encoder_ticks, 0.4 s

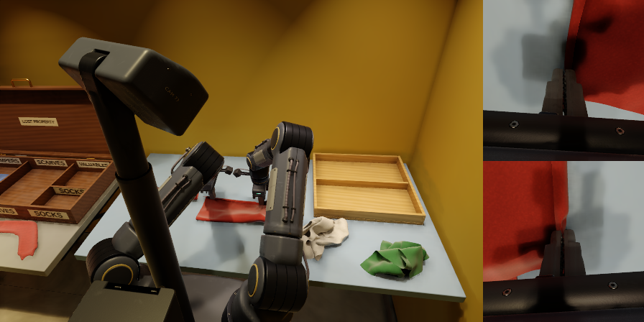R joints -12 53 0 83 -31 44 -56, 569 -102 804, 14 0 -99, 99 -1 14, 2. L joints -45 76 -66 79 -127 -54 68, 586 104 803, 13 0 -99, -99 1 -13, 1. Torso joints 465. Base. Camera -358 -233 1634, 81 17 -56, 16 -98 -7
1915,2654,2046,2996,1691,2544,1406,2,1541,2911,1300,2944,608,1428,2826,1,465,0,0,2048

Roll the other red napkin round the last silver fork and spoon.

1916,2655,2046,2995,1691,2545,1404,22,1542,2911,1300,2943,607,1427,2826,22,465,0,0,2048
